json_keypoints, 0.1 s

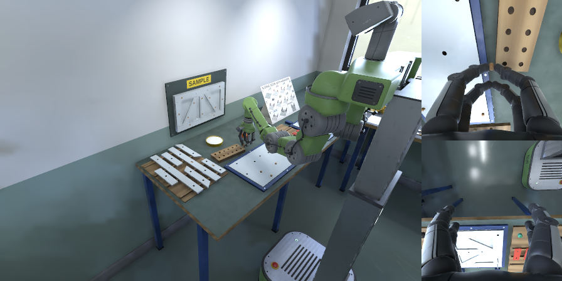R 149 -602 129, 0 0 -100, 0 100 0, 126, tips 18 -74 147, 18 74 147, -18 74 147, -18 -74 147. L 547 -17 73, 1 0 -100, 99 -12 1, 6, tips 18 10 147, 18 -12 147, -18 -5 146, -18 7 146. Base. Camera -185 959 809, 63 -59 -51, -68 -73 0
{"right": {"points": [149.7, -602.0, 248.6, 149.5, -674.8, 128.5, 149.5, -528.7, 128.8], "thumb": [18.4, -73.8, 146.7], "index": [18.4, 73.7, 146.7], "middle": [-18.4, 73.7, 146.7], "ring": [-18.4, -73.7, 146.7]}, "left": {"points": [545.4, -17.9, 192.6, 559.6, -18.8, 72.8, 534.1, -15.8, 72.5], "thumb": [18.4, 10.0, 146.8], "index": [18.4, -11.6, 146.9], "middle": [-18.4, -5.4, 146.1], "ring": [-18.4, 7.1, 146.0]}, "base": [0.0, 0.0, 0.000]}

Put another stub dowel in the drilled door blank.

{"right": {"points": [149.6, -601.7, 248.8, 149.5, -674.6, 128.7, 149.5, -528.5, 128.9], "index": [18.4, 73.6, 146.7]}, "left": {"points": [507.5, -57.0, 192.9, 518.0, -57.6, 72.9, 498.1, -55.3, 72.9], "thumb": [18.4, 4.9, 144.9], "index": [18.4, -3.7, 144.1], "middle": [-18.4, -0.1, 143.8], "ring": [-18.4, 2.2, 143.8]}, "base": [0.1, 0.0, 0.000]}
